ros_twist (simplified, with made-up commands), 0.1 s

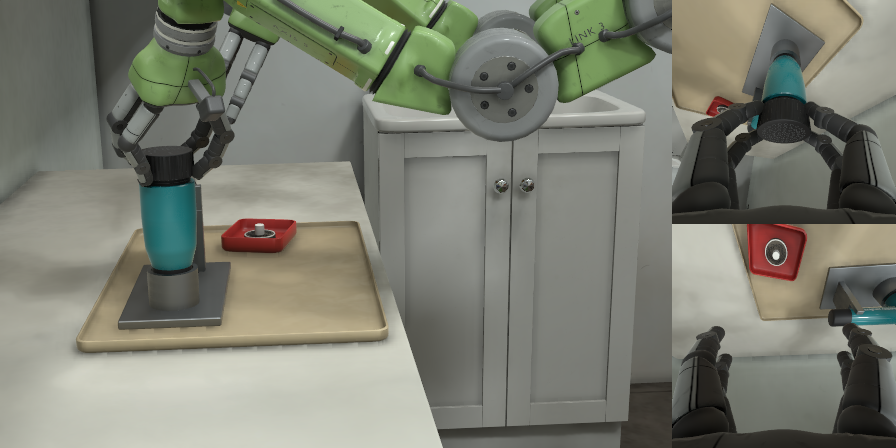R 579 -231 205, 44 -2 -90, 3 100 0, 126, tips 18 -75 147, 18 74 146, -18 74 147, -18 -74 146. L 627 19 175, 22 -42 -88, 89 46 0, 43, tips 18 29 146, 18 -29 145, -18 -29 146, -18 29 146. Base. Camera 492 1083 384, -4 -96 -26, -100 5 -2

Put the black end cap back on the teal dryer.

right_twist: {linear: {x: 0.000, y: 0.000, z: 0.000}, angular: {x: 0.00, y: 0.00, z: 0.00}}
right_gripper: {position: 0.126}
right_thumb: {thumb_x: 0.000, thumb_y: 0.000, thumb_z: 0.000}
right_index: {index_x: 0.000, index_y: 0.000, index_z: 0.000}
right_middle: {middle_x: 0.000, middle_y: 0.000, middle_z: 0.000}
right_ring: {ring_x: 0.000, ring_y: 0.000, ring_z: 0.000}
left_twist: {linear: {x: 0.000, y: 0.000, z: 0.000}, angular: {x: 0.00, y: 0.00, z: 0.00}}
left_gripper: {position: 0.043}
left_thumb: {thumb_x: 0.002, thumb_y: 0.145, thumb_z: 0.032}
left_index: {index_x: -0.015, index_y: -0.216, index_z: 0.061}
left_middle: {middle_x: -0.015, middle_y: -0.211, middle_z: 0.066}
left_ring: {ring_x: -0.015, ring_y: 0.215, ring_z: 0.071}
cmd_vel: {linear: {x: 0.000, y: 0.000}, angular: {z: 0.00}}
